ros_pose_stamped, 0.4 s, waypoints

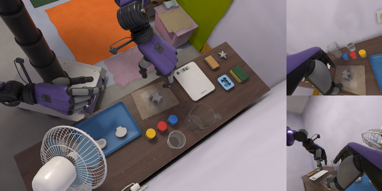R 518 -277 192, 67 64 -36, 72 -47 50, 51, tips 26 29 218, 26 135 219, 11 76 129, -17 70 115, -37 69 104. L 786 -173 169, 3 -1 -100, -96 27 -4, 55, tips 26 -26 218, 26 -138 219, 11 -76 130, -17 -70 116, -37 -68 104. Camera 741 -639 988, 1 41 -91, 97 21 10
right_pose: {position: {x: 0.5183, y: -0.2773, z: 0.1923}, orientation: {x: -0.649, y: -0.511, z: -0.561, w: 0.055}}
right_gripper: {position: 0.0506}
right_thumb: {thumb_x: 0.0259, thumb_y: 0.0286, thumb_z: 0.2176}
right_index: {index_x: 0.0262, index_y: 0.1348, index_z: 0.2195}
right_middle: {middle_x: 0.0110, middle_y: 0.0760, middle_z: 0.1295}
right_ring: {ring_x: -0.0172, ring_y: 0.0702, ring_z: 0.1154}
right_little: {little_x: -0.0374, little_y: 0.0685, little_z: 0.1045}
left_pose: {position: {x: 0.7860, y: -0.1728, z: 0.1691}, orientation: {x: -0.604, y: 0.797, z: -0.015, w: 0.009}}
left_gripper: {position: 0.0551}
left_thumb: {thumb_x: 0.0261, thumb_y: -0.0256, thumb_z: 0.2176}
left_index: {index_x: 0.0261, index_y: -0.1375, index_z: 0.2191}
left_middle: {middle_x: 0.0107, middle_y: -0.0764, middle_z: 0.1298}
left_ring: {ring_x: -0.0170, ring_y: -0.0699, ring_z: 0.1156}
left_little: {little_x: -0.0373, little_y: -0.0684, little_z: 0.1042}

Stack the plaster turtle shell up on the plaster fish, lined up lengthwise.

right_pose: {position: {x: 0.5185, y: -0.2775, z: 0.1921}, orientation: {x: -0.649, y: -0.511, z: -0.561, w: 0.055}}
right_gripper: {position: 0.0505}
right_thumb: {thumb_x: 0.0260, thumb_y: 0.0282, thumb_z: 0.2176}
right_index: {index_x: 0.0258, index_y: 0.1348, index_z: 0.2194}
right_middle: {middle_x: 0.0110, middle_y: 0.0760, middle_z: 0.1296}
right_ring: {ring_x: -0.0172, ring_y: 0.0701, ring_z: 0.1153}
right_little: {little_x: -0.0371, little_y: 0.0686, little_z: 0.1045}
left_pose: {position: {x: 0.7848, y: -0.1719, z: 0.1718}, orientation: {x: -0.603, y: 0.798, z: -0.003, w: 0.005}}
left_gripper: {position: 0.0553}
left_thumb: {thumb_x: 0.0262, thumb_y: -0.0257, thumb_z: 0.2176}
left_index: {index_x: 0.0261, index_y: -0.1382, index_z: 0.2191}
left_middle: {middle_x: 0.0107, middle_y: -0.0764, middle_z: 0.1300}
left_ring: {ring_x: -0.0171, ring_y: -0.0700, ring_z: 0.1149}
left_little: {little_x: -0.0369, little_y: -0.0684, little_z: 0.1044}
